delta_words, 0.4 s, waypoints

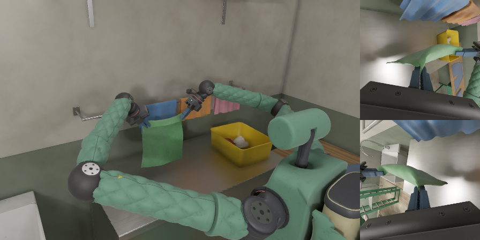R 29 582 1377, -62 76 -20, 40 53 75, 3. L -152 580 1261, 44 76 48, 85 -52 5, 4. Base. Camera 948, 1 40 92, 100 -3 0

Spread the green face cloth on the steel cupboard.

R right 33 down 9 away 69 tipnear 3 tipright 2 close 3 L right 33 down 10 away 68 tipnear 3 tipright 2 close 4 B500500500
